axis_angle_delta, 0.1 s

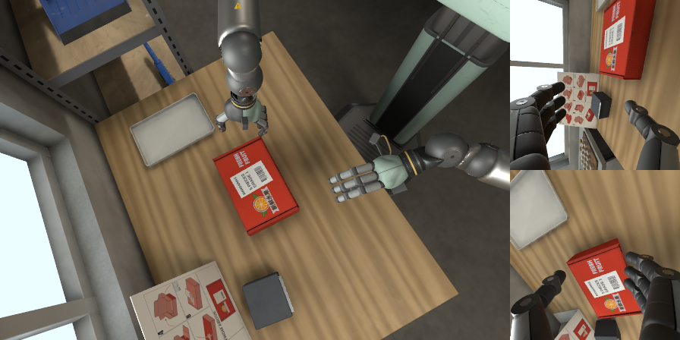R 587 -253 986, 13 -11 -98, -79 59 -17, 89, tips 0 -54 145, 23 53 146, 0 53 146, -23 53 147. L 530 66 1007, 82 -41 -40, -38 13 -91, 90, tips 0 55 145, 23 -52 147, 0 -53 147, -23 -53 147. Base. Camera 737 75 1716, -11 -27 -96, -72 68 -11

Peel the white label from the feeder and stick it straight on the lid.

done
